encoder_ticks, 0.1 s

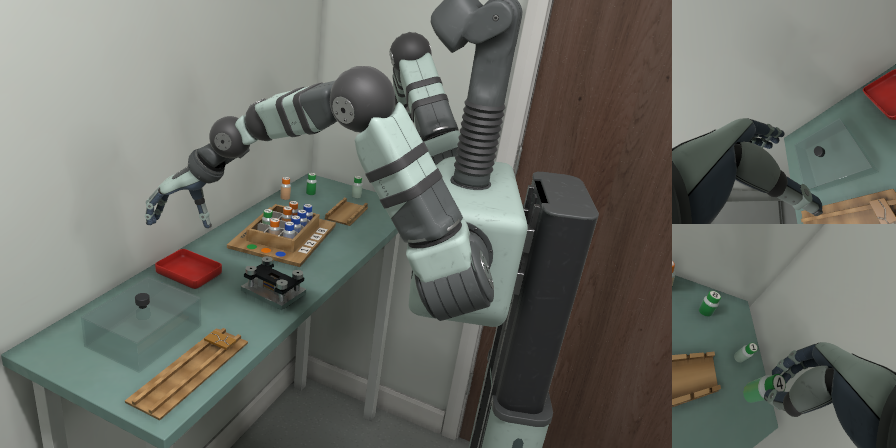R joints 151 34 -72 100 -14 1 11, 239 -711 153, 1 -3 -100, 27 -96 3, 16, tips 13 24 104, 21 53 105, 5 53 105, -8 34 49. L joints 151 -6 33 93 30 -21 8, 561 30 271, 0 0 -100, -100 0 0, 81, tips 13 10 103, 18 -89 104, 3 -89 105, -11 -90 102. Torso joints 749. Base. Camera 160 1061 825, 10 -89 -45, -99 -15 8
3769,2431,1225,3190,1888,2055,2176,16,13,24,104,21,53,105,5,53,105,-8,34,49,3761,1985,2420,3106,2386,1811,2135,81,13,10,103,18,-89,104,3,-89,105,-11,-90,102,749,0,0,2048

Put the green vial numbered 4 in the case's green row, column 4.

3743,2367,1295,3243,1918,2065,2206,2,15,43,98,19,44,102,5,45,101,-8,35,48,3762,1985,2420,3107,2386,1811,2135,81,13,10,103,18,-89,104,3,-89,105,-11,-90,102,749,0,0,2048
